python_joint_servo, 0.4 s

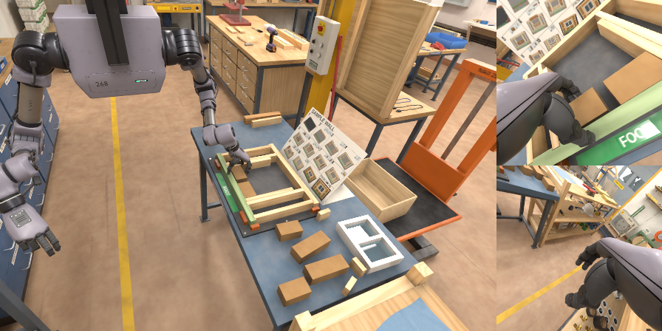R joints -11 24 127 35 -77 -14, 400 -291 160, 0 0 -100, 87 50 0, 59, tips 15 10 124, 24 84 125, 5 83 125, -11 40 66, -27 38 59. L joints -46 21 124 -9 -82 106, 149 407 50, 0 -22 -98, 0 -98 22, 71, tips 15 -3 124, 24 -90 125, 5 -90 125, -11 -40 66, -27 -37 59. Torso joints 615. Base. Camera 1042 30 894, -70 33 -64, 37 92 8
right.servo_j([-0.196, 0.419, 2.214, 0.605, -1.337, -0.244])
right.gripper.move(0.059)
right.move_thumb(0.015, 0.010, 0.124)
right.move_index(0.024, 0.084, 0.125)
right.move_middle(0.005, 0.083, 0.125)
right.move_ring(-0.011, 0.040, 0.066)
right.move_little(-0.027, 0.038, 0.059)
left.servo_j([-0.805, 0.364, 2.160, -0.159, -1.438, 1.856])
left.gripper.move(0.071)
left.move_thumb(0.015, -0.003, 0.124)
left.move_index(0.024, -0.090, 0.125)
left.move_middle(0.005, -0.090, 0.125)
left.move_ring(-0.011, -0.040, 0.066)
left.move_little(-0.027, -0.037, 0.059)
torso.move(0.615)
base.move(0.000, 0.000, 0.000)

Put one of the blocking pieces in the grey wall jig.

right.servo_j([-0.196, 0.422, 2.214, 0.608, -1.335, -0.242])
right.move_thumb(0.015, 0.009, 0.124)
right.move_index(0.024, 0.083, 0.125)
right.move_ring(-0.012, 0.040, 0.065)
left.servo_j([-0.800, 0.306, 2.176, -0.253, -1.458, 1.828])
left.gripper.move(0.072)
left.move_index(0.025, -0.089, 0.125)
left.move_ring(-0.011, -0.040, 0.065)
left.move_little(-0.027, -0.037, 0.060)
